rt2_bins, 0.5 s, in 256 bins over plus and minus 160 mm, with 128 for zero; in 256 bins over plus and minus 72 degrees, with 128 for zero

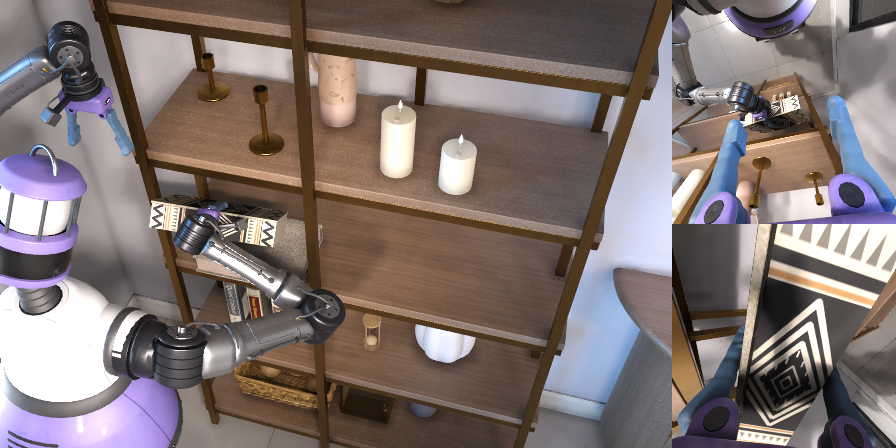R 491 -132 1144, 78 15 -61, -61 -2 -79, 69. L 309 -17 1503, 0 0 -100, 0 100 0, 100. Camera -595 -778 2354, 67 22 -71, 29 -96 -2

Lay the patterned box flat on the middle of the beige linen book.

0 134 130 76 128 93 119 106 128 128 128 128 128 128 0
